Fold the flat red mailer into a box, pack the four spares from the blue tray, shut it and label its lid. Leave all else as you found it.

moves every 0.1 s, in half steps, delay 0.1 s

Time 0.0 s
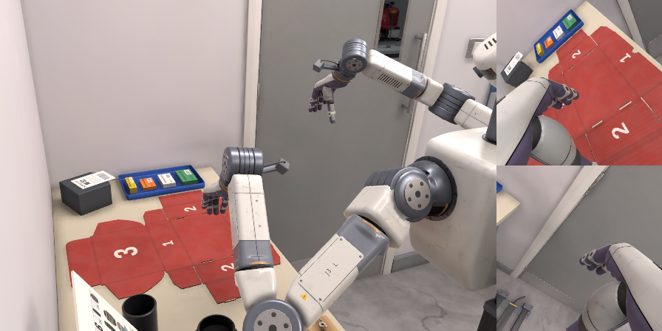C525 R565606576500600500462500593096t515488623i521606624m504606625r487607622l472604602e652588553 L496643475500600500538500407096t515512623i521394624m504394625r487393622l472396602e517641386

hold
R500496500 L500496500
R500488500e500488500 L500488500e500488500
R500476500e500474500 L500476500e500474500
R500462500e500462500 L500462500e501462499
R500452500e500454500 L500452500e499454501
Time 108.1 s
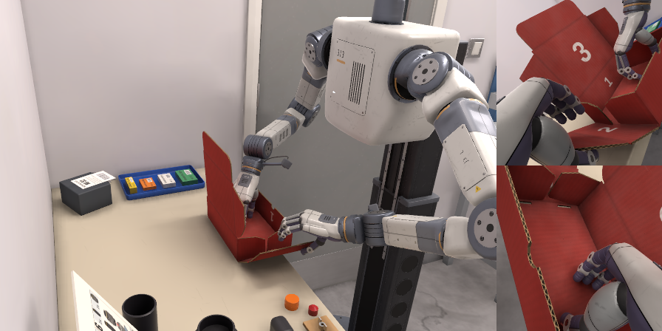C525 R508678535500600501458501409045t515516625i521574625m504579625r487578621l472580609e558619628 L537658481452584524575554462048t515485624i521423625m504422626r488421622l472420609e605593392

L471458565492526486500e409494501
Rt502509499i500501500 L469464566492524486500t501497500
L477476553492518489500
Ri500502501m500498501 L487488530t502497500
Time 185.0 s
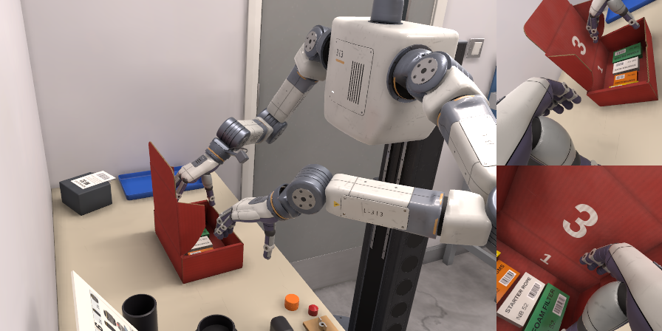C525 R470653512489599495411488457096t515487623i521607624m504607625r487607621l473604602e526626602 L507636445486598510581517444086t515504625i521403625m504403625r488402622l472402606e605587389

R500500500
R503472500496504507500t500491495i500510495m500508495r501509495l500506496 L497510508501506501500
R508422500491508520500e501500501 L490528521504514504500
R510382499488512528500i500506496e497502494 L483546534507522507500
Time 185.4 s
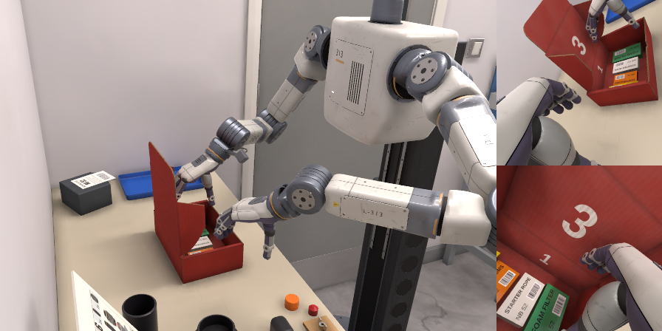C525 R470650512486599493410485458096t515482620i521612621m504612623r488612618l473607600e527626602 L506637446485598511580518443086t515504625i521403625m504403625r488402622l472402606e604588389

R509366497488514531500t501498499r500502499l499504497e488502481 L480552539507524507500
R499364493490512527500e472500466 L480554539507526507500
R486366488493508521500t501500500e451492453 L480552539507526507500
R471368484494504514500t499500500e432480441 L481552538507524507500
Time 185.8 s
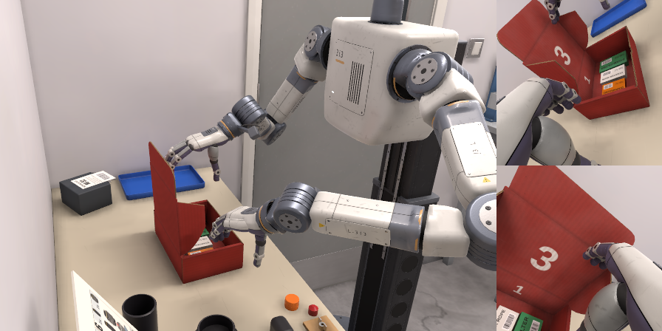C525 R471627512469594488412467467096t516478618i521615619m504615620r488616616l472611597e525626599 L503646452483597517570524433086t515504625i521403625m504403625r488402622l472402606e600595392

R458372480496500510500 L480552539507522507500
R438392471 L480548534506518506500
R412422458501500499500 L481540529504512504500
R389450449503500494500 L484534521501506501500
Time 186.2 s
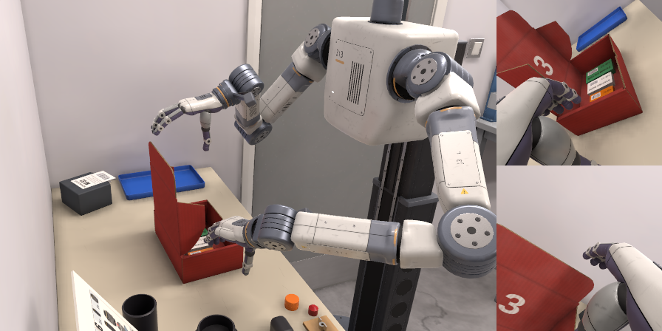C525 R463603508462591485414459469096t515478618i521615619m504615620r488616616l472611597e511621587 L499656460482595524558530424086t515504625i521403625m504403625r488402622l472402606e594603398

R381470443504500493500 L484530518
R382486444503500492500 L487526513
R388500447503500489500 L491520508
R409518463502500490500e471464464 L497516500
